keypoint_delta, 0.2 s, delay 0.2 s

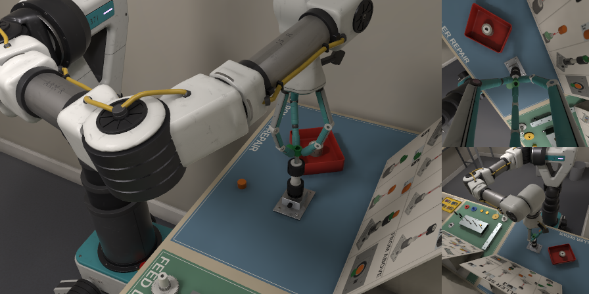R 110 550 672, 0 100 0, 3 0 -100, 14, tips 0 -13 199, 12 7 199, -12 7 199. Camera 1476, -4 62 78, 100 7 0

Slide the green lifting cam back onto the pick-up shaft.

R500512500500500487499500514t500506498i492496498m510493496
